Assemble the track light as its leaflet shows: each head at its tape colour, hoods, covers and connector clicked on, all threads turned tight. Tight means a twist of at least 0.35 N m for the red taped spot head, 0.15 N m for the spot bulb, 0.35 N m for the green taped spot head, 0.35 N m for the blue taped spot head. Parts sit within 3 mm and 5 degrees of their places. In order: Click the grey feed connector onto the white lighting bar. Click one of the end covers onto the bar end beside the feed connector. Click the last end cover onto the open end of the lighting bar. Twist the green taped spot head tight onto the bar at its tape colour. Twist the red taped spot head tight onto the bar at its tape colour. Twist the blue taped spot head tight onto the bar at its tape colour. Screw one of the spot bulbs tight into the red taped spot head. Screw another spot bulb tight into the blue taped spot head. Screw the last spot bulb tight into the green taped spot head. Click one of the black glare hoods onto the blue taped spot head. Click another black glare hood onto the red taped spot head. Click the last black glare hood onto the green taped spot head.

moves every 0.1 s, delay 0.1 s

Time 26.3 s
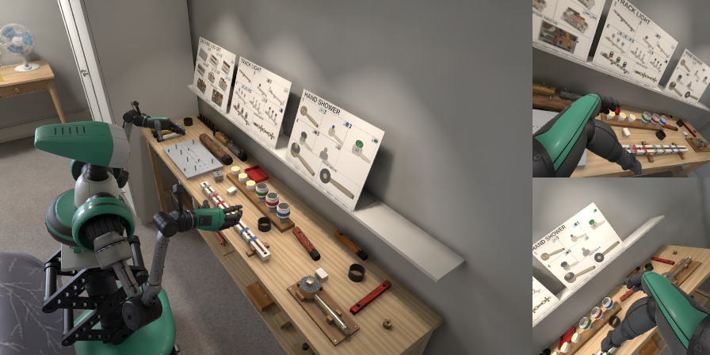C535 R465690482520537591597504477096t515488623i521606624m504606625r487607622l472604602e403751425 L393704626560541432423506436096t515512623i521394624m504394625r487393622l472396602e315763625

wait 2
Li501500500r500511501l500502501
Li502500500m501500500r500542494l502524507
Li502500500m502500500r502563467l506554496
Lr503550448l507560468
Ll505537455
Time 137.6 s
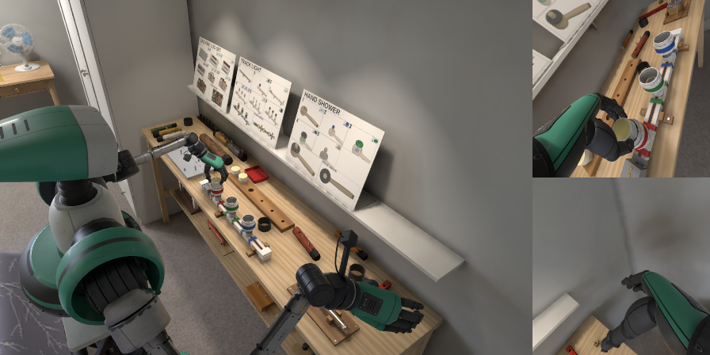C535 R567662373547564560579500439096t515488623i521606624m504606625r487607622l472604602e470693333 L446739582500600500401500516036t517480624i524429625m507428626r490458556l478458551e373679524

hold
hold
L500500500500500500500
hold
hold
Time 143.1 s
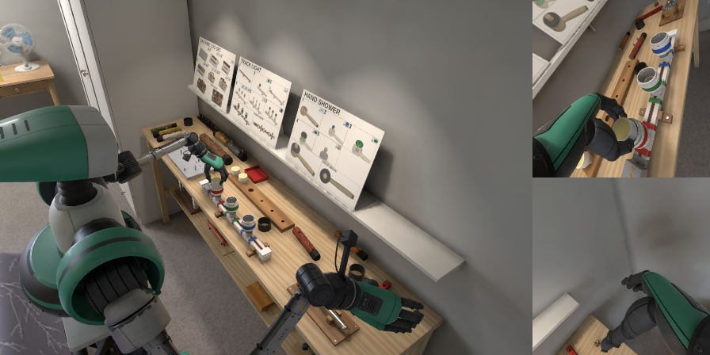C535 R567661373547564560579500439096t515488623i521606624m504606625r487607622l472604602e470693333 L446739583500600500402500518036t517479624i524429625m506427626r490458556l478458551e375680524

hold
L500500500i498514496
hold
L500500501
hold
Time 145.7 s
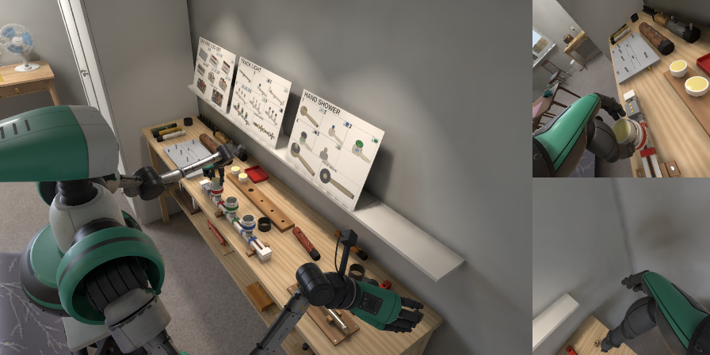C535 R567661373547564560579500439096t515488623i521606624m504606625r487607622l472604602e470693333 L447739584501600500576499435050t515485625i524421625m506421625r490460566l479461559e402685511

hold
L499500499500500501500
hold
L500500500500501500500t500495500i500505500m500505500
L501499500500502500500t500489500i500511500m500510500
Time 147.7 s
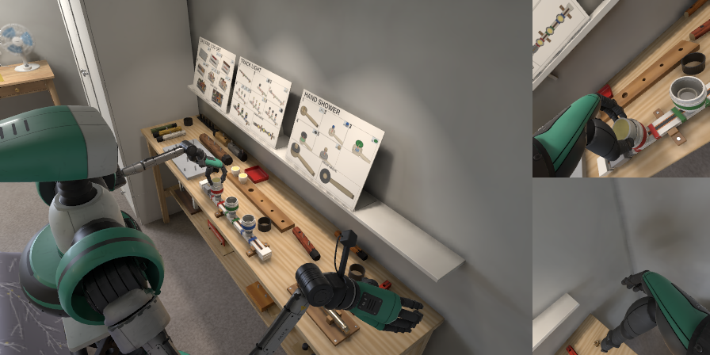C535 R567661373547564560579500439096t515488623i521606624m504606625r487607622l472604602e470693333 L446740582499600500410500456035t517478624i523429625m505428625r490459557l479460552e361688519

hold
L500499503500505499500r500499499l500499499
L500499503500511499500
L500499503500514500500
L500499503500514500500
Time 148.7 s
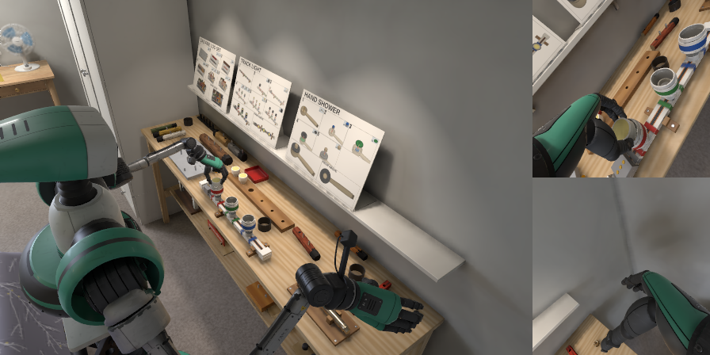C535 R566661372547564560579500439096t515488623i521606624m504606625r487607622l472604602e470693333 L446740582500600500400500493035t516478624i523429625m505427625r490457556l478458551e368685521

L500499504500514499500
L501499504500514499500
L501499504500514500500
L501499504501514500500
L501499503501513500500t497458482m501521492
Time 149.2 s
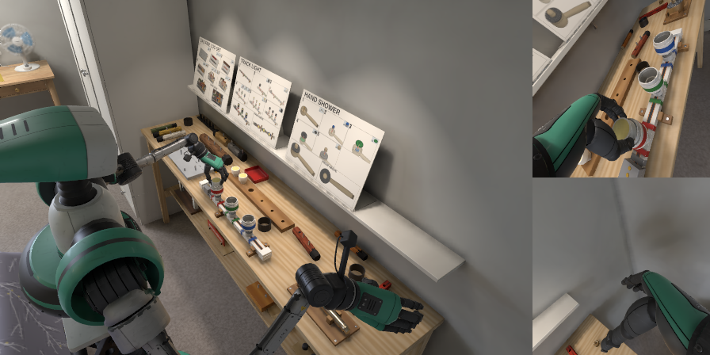C535 R566661372547564560579500439096t515488623i521606624m504606625r487607622l472604602e470693333 L446740582500600499402500519035t518478624i523429625m505428625r490457556l478458551e378680524

L500499503500510499500
L500499503500507499500
L501499503500505500500t495458482
L501499503500505500500
L501499503500505500500
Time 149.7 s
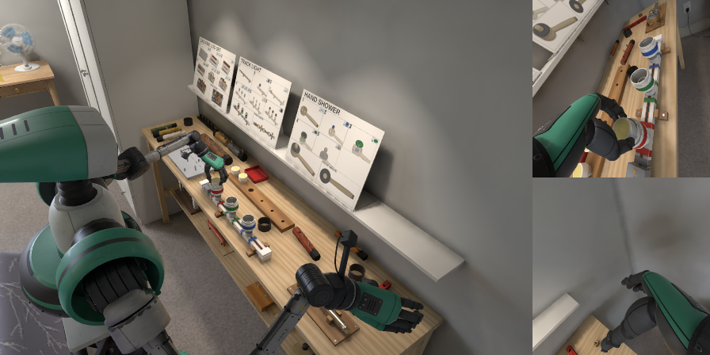C535 R566661372547564561579500439096t515488623i521606624m504606625r487607622l472604602e470693333 L446740583500600500406500533035t519478624i523429625m506428625r490457556l478458551e384676525

L501499503501505499500t494458482i498522493
hold
L501499502500502500500
L501499502500501500500t493459482
hold
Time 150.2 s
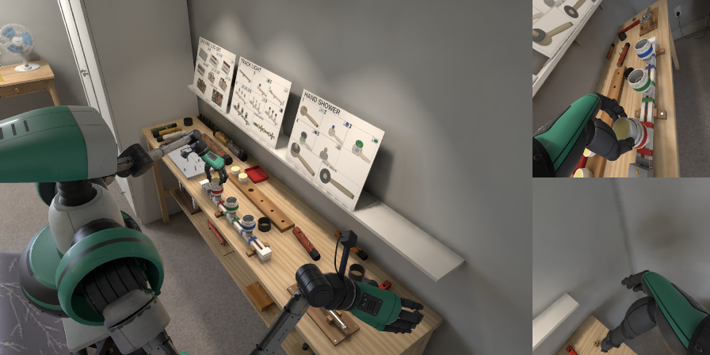C535 R566661372547564561579500439096t515488623i521606624m504606625r487607622l472604602e470693333 L446740583500600500408500538035t518478624i524429625m506428625r490457556l478458551e387674525

hold
L500500501500500500500
hold
Lt493459483i497521494m500521492
hold
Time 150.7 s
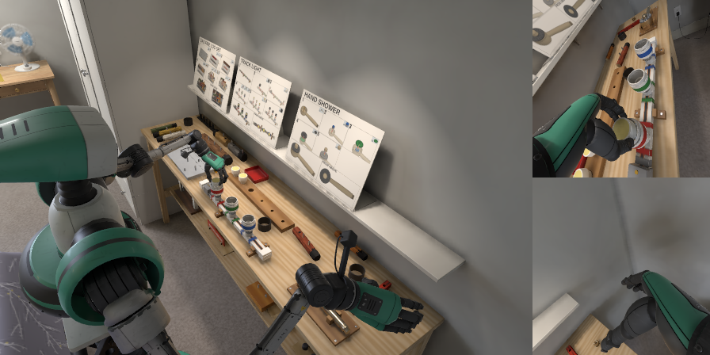C535 R566661372547564561579500439096t515488623i521606624m504606625r487607622l472604602e470693333 L446740582499600500407500538035t517478624i524429625m507427625r490457556l478458551e386674525

Lt494464486i498518495m500518493
L501500502500500500500t496484497i499508499m500508498
L501499503500499499500t500501500i500499500m499500500
L501500503500490499500m500499500
L500500503500479500500t499501500i500498500m500498500
L500500501500470500500t499501500i500498500m500498500
L500499500500463499500t499503500i500497500m500496500
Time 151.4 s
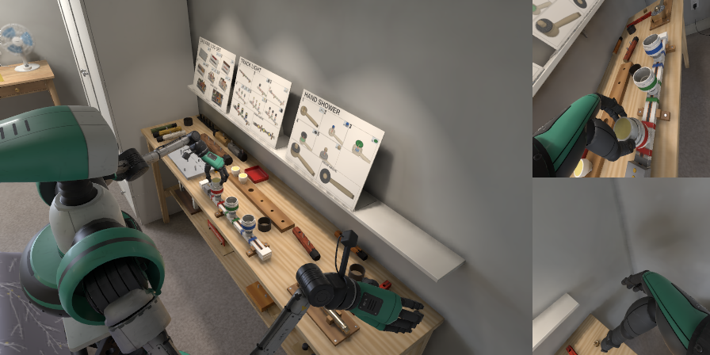C535 R567661373547564560579500439096t515488623i521606624m504606625r487607622l472604602e470693333 L446740583499600500401499517041t518481625i525426626m506425625r490457556l478458551e374682523

L500499499500459499500t498507499i499493499m500494500r500500503l500501501
L501499498499459499500t498505500i499495500m500496500r500501504l501502505
L502499498499464499500t498502500i499498500m500499500r500502507l500502504
L501500500500470499500t499499500i500501500r500501504l501501506
L501500501500481499500r500500503
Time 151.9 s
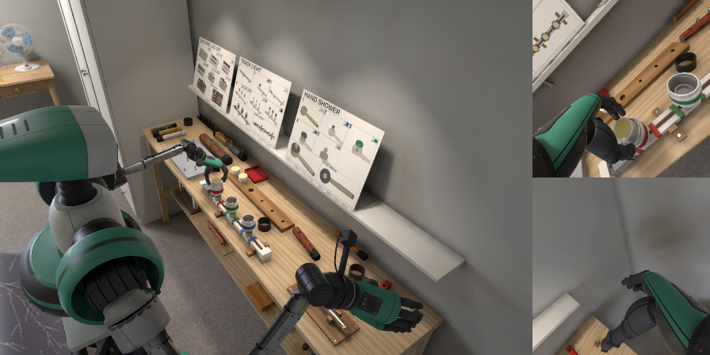C535 R567661373547564560579500439096t515488623i521606624m504606625r487607622l472604602e470693333 L446739583500600500414500449052t515487625i524420625m506420625r490459562l478460555e360688519

L500500500500492500500r500500502l501501504
Lt500499500l500500502
Lr500501501l500500501
Lt500498500i500502500m500502500r500501502
L500500500500501500500t500493500i500507500m500508500
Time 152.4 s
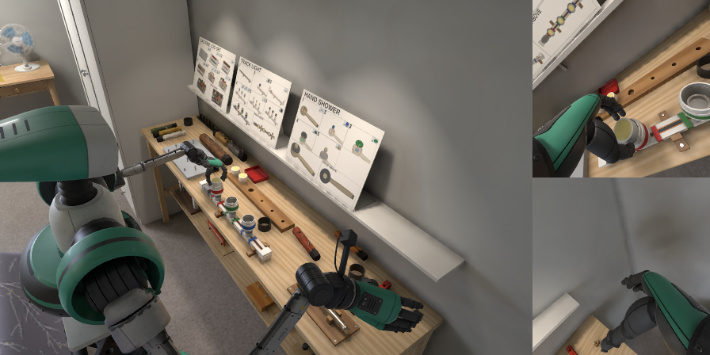C535 R567661373547564560579500439096t515488623i521606624m504606625r487607622l472604602e470693333 L446739583500600500421500439049t515485624i524421625m506421625r490459565l479461560e360689518

L500500500500503500500t500488500i500512500m500512500
L500500500500507500500t500489500i500511500m500511500
L500500500500511500500t500492499i499501500m500501499r500500499l500500499
L500500500500513500500t501475493i498507497m500508495r500500497l500500498
L500500500500514500500t502461485i498516494m499515492l501500497
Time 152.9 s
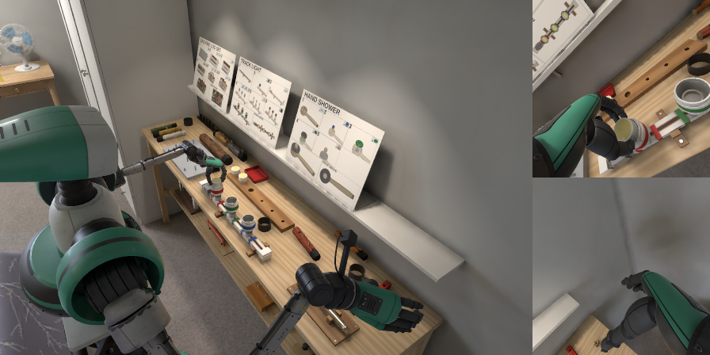C535 R567661373547564560579500439096t515488623i521606624m504606625r487607622l472604602e470693333 L446739583500600500413500451037t518480625i523428625m506428625r490460565l479461559e360688519

L500500500500514500500t501459483i498519494m499517492r500500497
L501499500500514499500t499458483i498523494m500521493r500500497l501499497
L501499500500512499500t497459483r500500497
L502499500500508500500t495459483i499524493r500500497l500500498
L500500499500498500500t493459483m500519492r500500497l500500498
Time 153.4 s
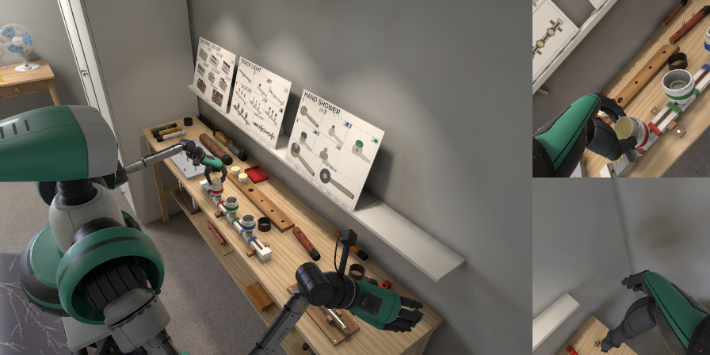C535 R567661373547564560579500439096t515488623i521606624m504606625r487607622l472604602e470693333 L446740584500600500404500470034t524479624i523428625m505431625r490460560l479460555e363686520

hold
Lt491458482i498522493r500499498l500499498
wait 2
Lt491458482r499499499l500499499
Rr500498500
Ri501500500m501500500r500475500l501490505 Lt490458482
Ri502500500m502500500r501445484l504460505 Lt489458482r500499499
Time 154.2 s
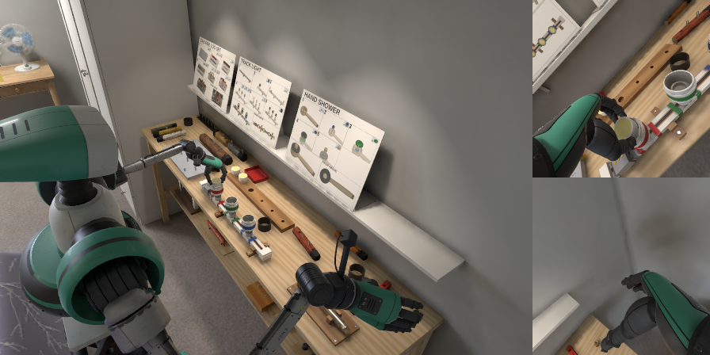C535 R567661373547564560579500439096t515488623i521606624m504606625r488604622l472604602e470693333 L446740583500600500406500466034t521478624i524428625m504430625r490458557l478458551e362687520

Ri502500500r502442459l507438483
Rr502464447l506450456
Rl503478457
Rr501499485l500498475 Lt489459482m502520492r500499499
Rr500500496l500500494
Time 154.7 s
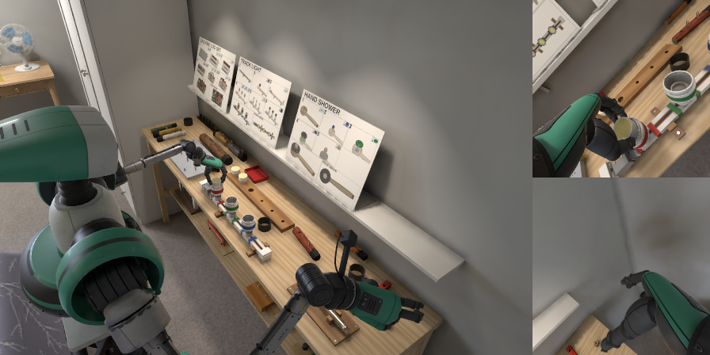C535 R567661373547564560579500439096t515488623i523606624m506606625r490540568l479538565e470693333 L446740583500600500406500466034t520478624i525428625m504430625r490458556l478458551e362687520

R500502502499499500500t500503501i500494501m500497500l500500496 Lt494469489i498515496m501515494
R498512507496494499500t500509501i500488501m500491500r500500499 L500499501t496491498i499504499m500504499r500501500
R496522512492488499500t500512501i501486501m500488500 Lt500501500i500499500m499500500
R496526515490486499500t500512500i501488500m500488500 L500498500t499501500i500499500m500499500
R496528515490485499500t500511500i500489500m500488500 L500495500t499501500i500498500m500498500
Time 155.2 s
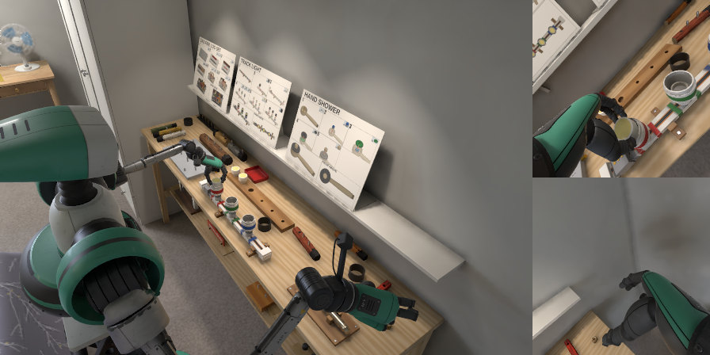C535 R565668376541569560586494449080t515498624i524592626m506596625r490540566l478539559e466695332 L446739583500600500406500466038t522481625i525427625m504429625r490458556l478458551e362686520

R495528515491485499500t500512500i500496500m500488500 L500486500499498498500t499501500i500498500m500497500
R495528515491485499500t500507500i500496500m500495500 L499477499498495496500t498506500i500494500m500494500r500501502l500501501
R496528515490485498500t500505500i500497500m500496500 L499477497496491494500t496508499i499493500m501492500r500501506l501502503
R496528516490485498500t500509499i499494499m500496499r500500499l501501499 L499481495495487492500t496505500i499496500m502495500r500501505l500502506
R495528516490485499500t500501500i500499500m500498500r500500501l501500500 L500485492494485491500t497501500
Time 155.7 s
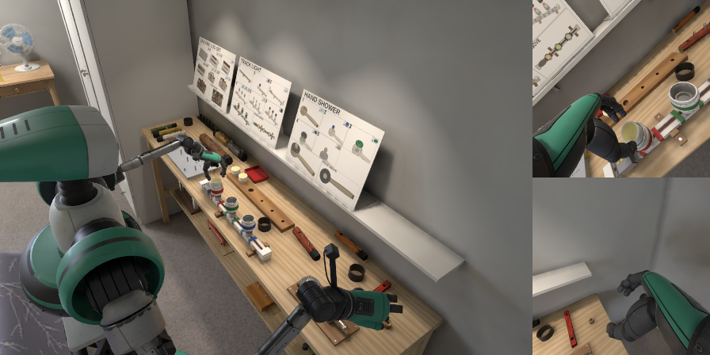C535 R563684385526579556596485477057t515511624i524582626m506583625r490540566l478539559e462696329 L446731582508600497410505457053t518488624i524420625m504421625r490459560l479460553e356686520

R495528516490485499500t500508500i500496500m500495500r500500499 L501487490494484490500t498499500r500500502l500500502
R495528517490485499500t500497500i500502500m501501500r500500501l500500501 L502487489494484490500r500500502l501500502
R495528517490485499500t500497500 L502488488495485490500t499499500r500500502
R495528516491485499500m500502500 L502490486494485490500r500500502
R496528516491485499500 L502491485494485490500r500500502l500500502
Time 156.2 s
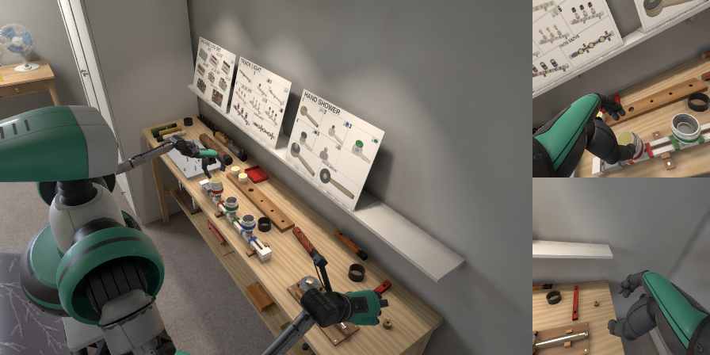C535 R560700393513588545598482508053t515513624i523582625m507582625r490540566l479539560e462694327 L447723577527596492429515432052t515487624i524419625m506420625r490459563l479461558e348689515

R496528517490485498500 L503492485494485491500r500500502
R495527517490485498500 L503492485494485491500
R494528517490485499500 L503493484494485491500
R495528517491485499500 L503494483495485491500
R495528517491485499500 L503494483495485490500
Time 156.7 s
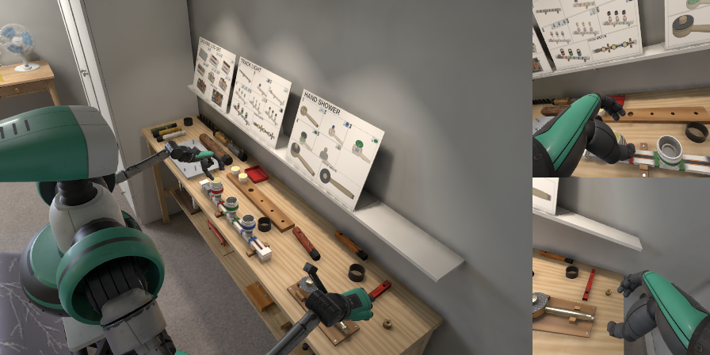C535 R557716402504595530591484538055t515512624i523582625m506582625r490540566l479539560e467692329 L449719568546588493454516413052t515487624i524419625m506420625r490459566l479461560e346698504

R495528517490485498500 L503495483494485490500
R494528518490485498500 L503496483494485490500
R494528518490485499500 L504498482494485491500
R494528517490485499500 L504500482494484491500
R495528517491485498500 L504502482495484491500
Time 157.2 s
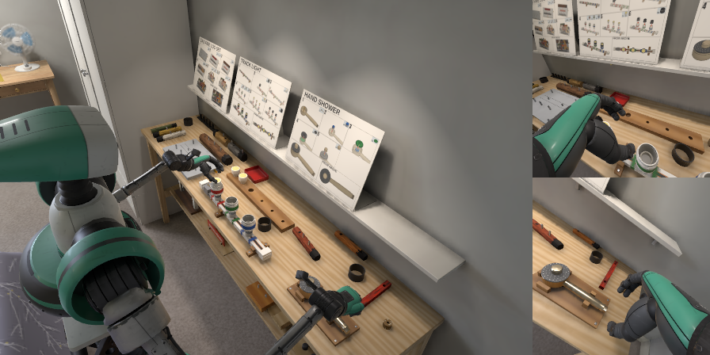C535 R554732410499599512576492565055t515512624i523582625m506582625r490540566l479539560e472693336 L451716559563578500484512402052t515487624i524419625m506420625r490459566l479461560e351710488

R495527516491486498500 L504506482495485491500
R495522514492488499500 L504509484495485490500
R497512508496493499500 L503513486494485490500e508508472
R499503502 L502514489495487491500e500503484
R499500500500500500500 L501508494497492495500e499501492
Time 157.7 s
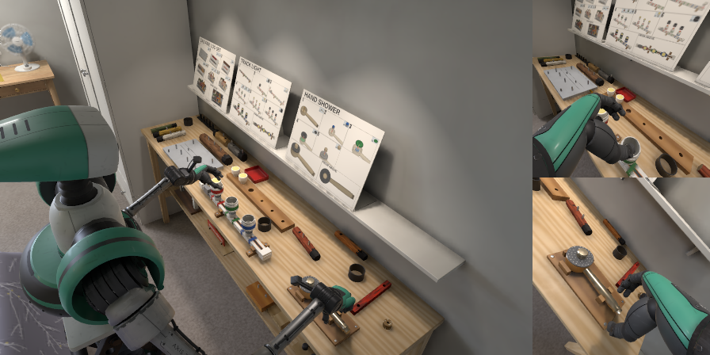C535 R552743416500600500561500579055t515512624i523582625m506582625r490540566l479539560e474694342 L454720551574566513515502401052t515487624i524419625m506420625r490459566l479461560e356716472

hold
L500500500
hold
hold
L500500500 B501503500
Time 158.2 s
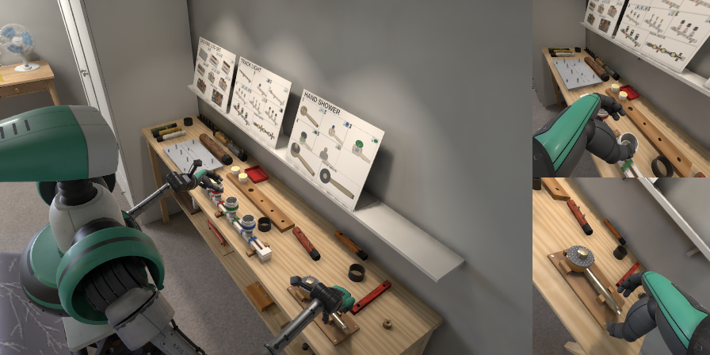C535 R552743416500600500561500579055t515512624i523582625m506582625r490540566l479539560e474694342 L454722550575564515519500402052t515487624i524419625m506420625r490459566l479461560e356716471

B501508500
B502513500
B504517500
B505522500
B505528501
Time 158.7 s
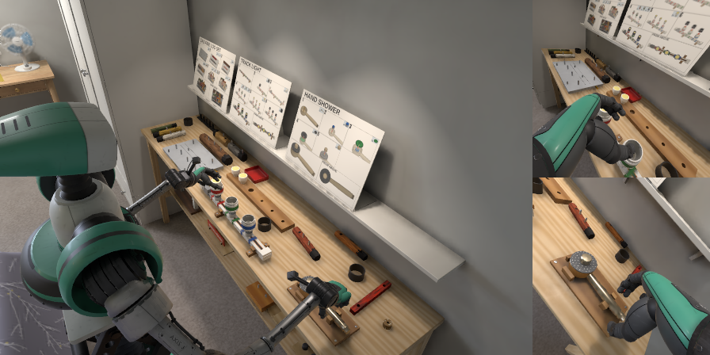C535 R549743423500600500561500579055t515512624i523582625m506582625r490540566l479539560e472694349 L451722558575564515519500402052t515487624i524419625m506420625r490459566l479461560e353716479

B506532501
B507536500
B508541500
B509546500
B510549500
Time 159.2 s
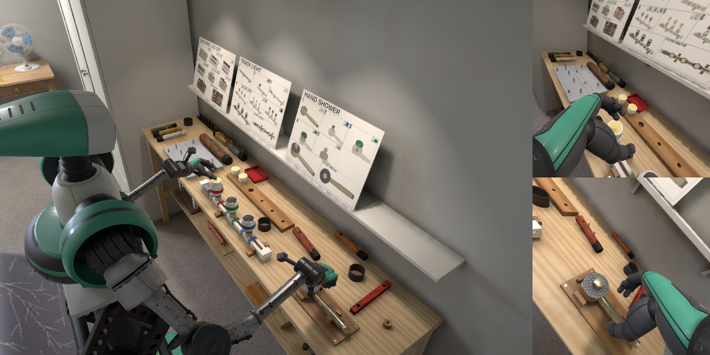C535 R541743443500600500561500579055t515512624i523582625m506582625r490540566l479539560e464694369 L443721577575564515520500402052t515487624i524419625m506420625r490459566l479461560e345716498

B511552500
B511556501
B512559501
B512562500
B513564500
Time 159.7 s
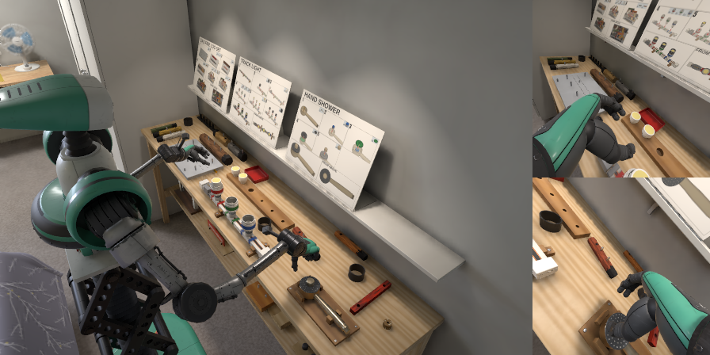C535 R530743473500600500561500579055t515512624i523582625m506582625r490540566l479539560e453694399 L432722607575564515520500402052t515487624i524419625m506420625r490459566l479461560e334716528

B513566501
B514568501
B514570500
B514570500
B514571500
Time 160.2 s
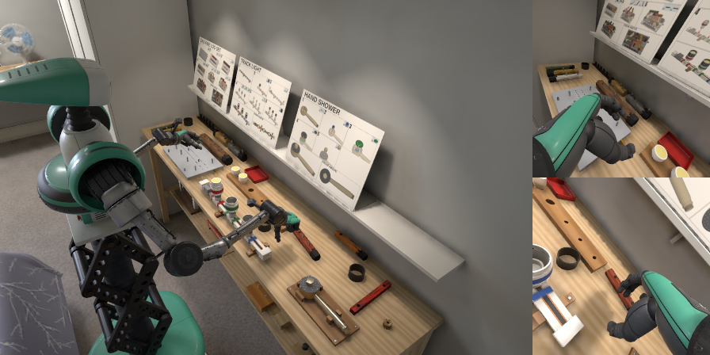C535 R516743509500600500561500579055t515512624i523582625m506582625r490540566l479539560e439694434 L418722643575564515520500402052t515487624i524419625m506420625r490459566l479461560e320716563

B514571501
B514571501
B514571500
B514570500
B514569501
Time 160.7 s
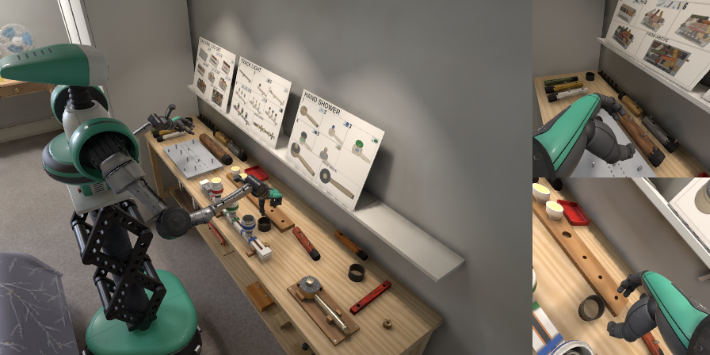C535 R502743546500600500561500579055t515512624i523582625m506582625r490540566l479539560e425694471 L403722679575564515520500402052t515487624i524419625m506420625r490459566l479461560e306716600

B514567501
B513565500
B512563500
B512561500
B512558500
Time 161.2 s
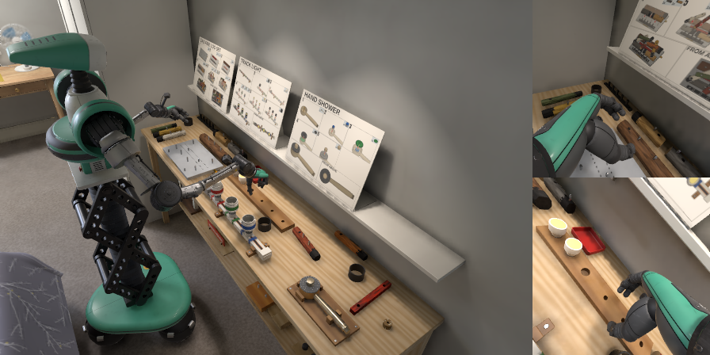C535 R489743579500600500561500579055t515512624i523582625m506582625r490540566l479539560e412694504 L390722713575564515520500402052t515487624i524419625m506420625r490459566l479461560e293716633

B511554501
B510551501
B509547500
B509543500
B508539500
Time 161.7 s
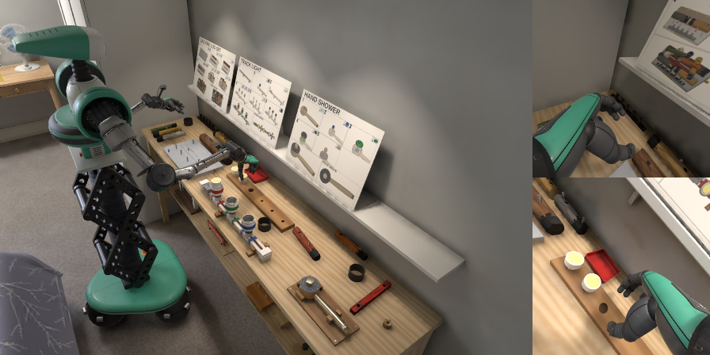C535 R479743605500600500561500580055t515512624i523582625m506582625r490540566l479539560e402694530 L380722739575564515520500402052t515487624i524419625m506420625r490459566l479461560e283716658

B507535500
B506530500
B505525501
B504520501
B503515500
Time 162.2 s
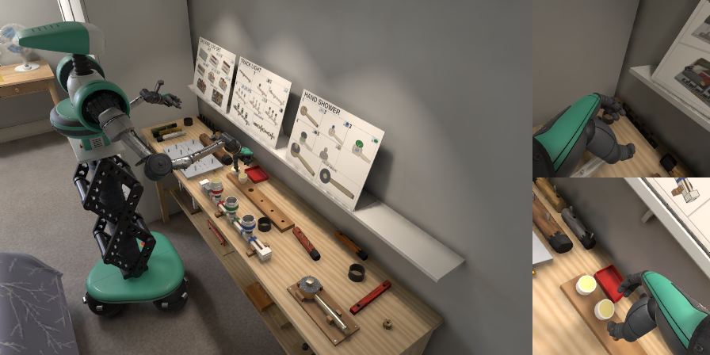C535 R473743620500600500560500580055t515512624i523582625m506582625r490540566l479539560e397694545 L374722754575564516520500402052t515487624i524419625m506420625r490459566l479461560e277716673

B502511500
hold
hold
hold
hold
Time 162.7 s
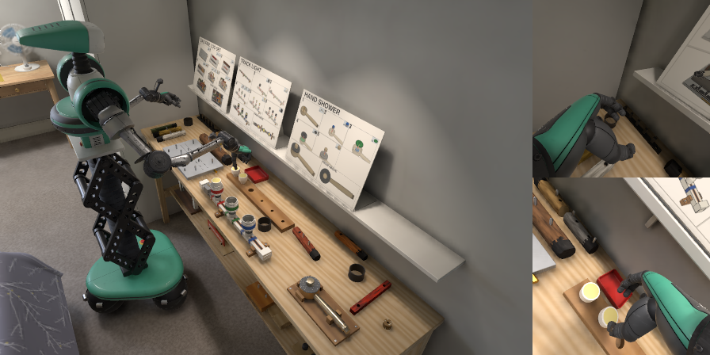C535 R472743622500600500560500580055t515512624i523582625m506582625r490540566l479539560e396694548 L373722756575564516520500402052t515487624i524419625m506420625r490459566l479461560e276716676

hold
hold
R503507498
R506515494
R505520494
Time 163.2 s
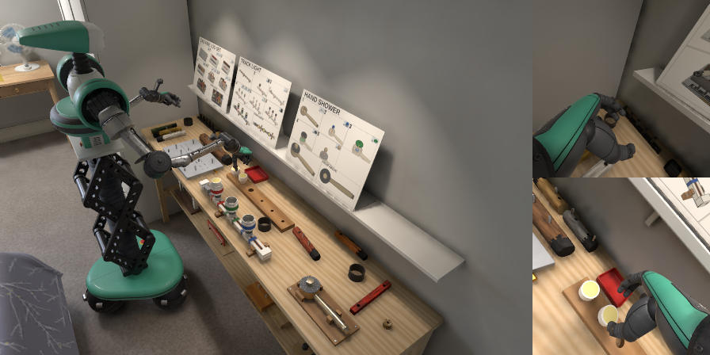C535 R474746621500600500561500580055t515512624i523582625m506582625r490540566l479539560e396694548 L373722756575564516520500402052t515487624i524419625m506420625r490459566l479461560e276716676

R504521495
R502520498
R500518500
R499515500
R500512500
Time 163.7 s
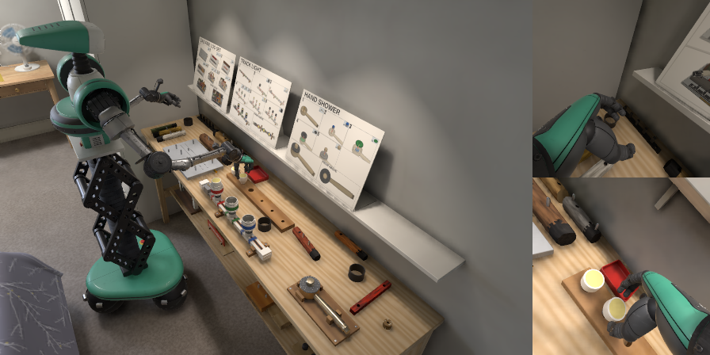C535 R475756620500600500561500580055t515512624i523582625m506582625r490540566l479539560e395696551 L373722756575564516520500402052t515487624i524419625m506420625r490459566l479461560e276716676

R500507500
hold
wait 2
Rt500506500i500494500m500495500
Rt500512500i500489500m500489500
Rt500512500i500488500m500488500
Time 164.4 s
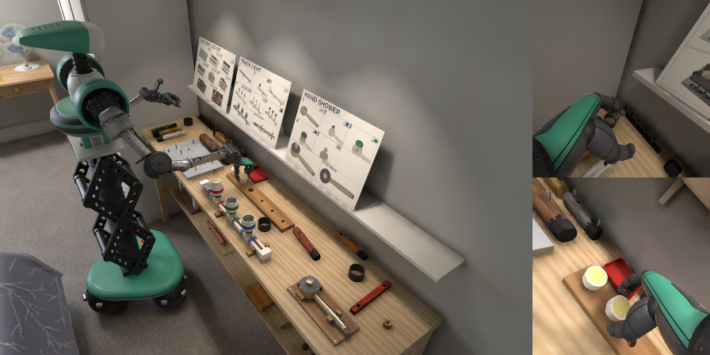C535 R475758620500600500561500580049t515515624i523579625m506579625r490540566l479539560e394697551 L373722756575564516520500402052t515487624i524419625m506420625r490459566l479461560e276716676

Rt500510500i500489500m500489500
Rt501513497i500496499m500495498r500500498l500500499
Rt503531490i499490497m500489495r500500497l501500497
Rt504543482i498484494m499483492r500500497
Rt504539484i498482495m499481492r500500497l501501497
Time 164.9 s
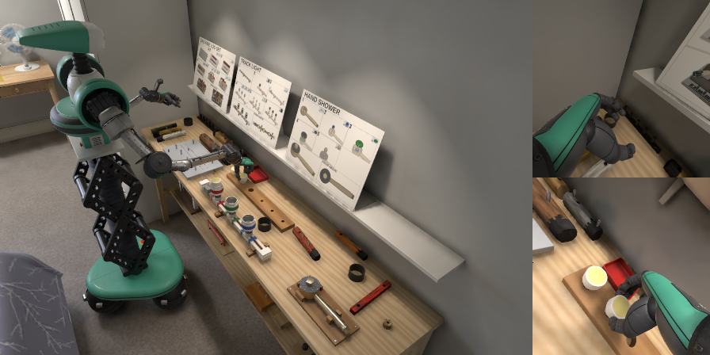C535 R475758620500600500561500580036t516522624i524573625m506574625r490540564l479539558e394697551 L373722756575564516520500402052t515487624i524419625m506420625r490459566l479461560e276716676

R500492500t504540484i497477494m499476491r500500497l501500497
R500478499501501501500r500500497l500500498
R502469490502501503500t503540483r500500497l500500498
R504466475505500507500
R505470463506500509500r500501497l500501498
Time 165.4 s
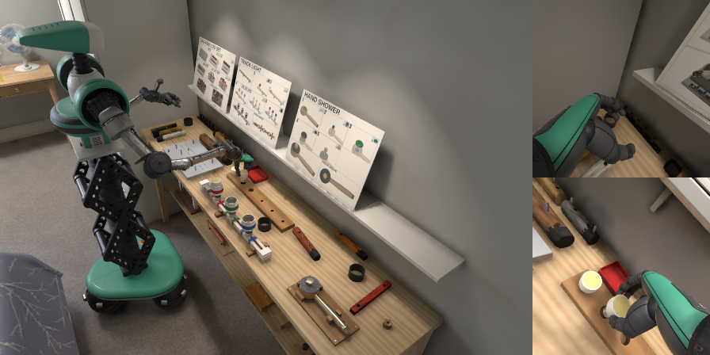C535 R475749617497600502561500579035t516523624i523572625m504573625r490540560l479540554e396693546 L373722756575564516520500402052t515487624i524419625m506420625r490459566l479461560e276716676

R506475455506500509500
R506479451505500508500
R505482449504500506500r500501498l500501498
R505484449503500505500
R505486449503500504500
